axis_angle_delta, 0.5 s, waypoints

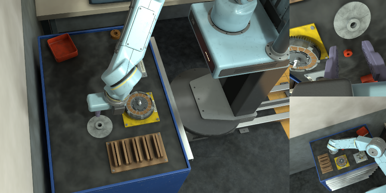R 579 334 71, 12 -5 -99, 99 4 12, 39. Camera 653 800 935, -18 -49 -85, -97 23 7

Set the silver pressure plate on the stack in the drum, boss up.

position: 2.9 1.0 -5.3; rotation: 0.35 0.93 0.04 7.1
